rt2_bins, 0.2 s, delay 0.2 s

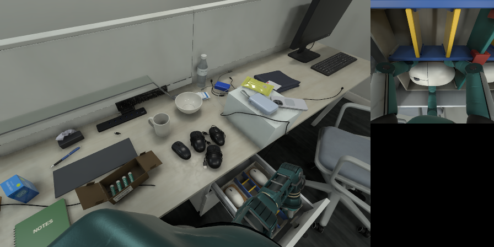R 551 -150 575, 24 -6 -97, 69 71 12, 67, tips 0 -42 152, 33 19 152, -39 23 152. Base. Head 41 49. Camera 88 51 1391, 49 43 -76, 66 -75 0

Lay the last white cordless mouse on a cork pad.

0 128 128 128 128 128 128 132 128 127 128 128 129 127 127 128 128 128 128 128 128 128
